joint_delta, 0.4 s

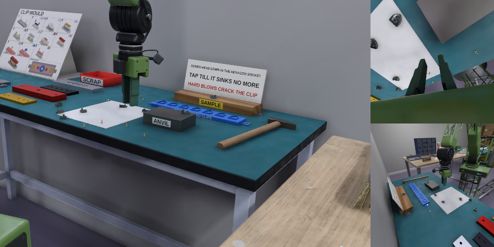R joints 2 35 117 1 28 31, 748 -27 52, 0 0 -100, -55 -83 0, 27. Torso joints 555. Camera -232 -471 338, 92 26 -30, 29 -96 5

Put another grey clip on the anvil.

R419499531500470284500
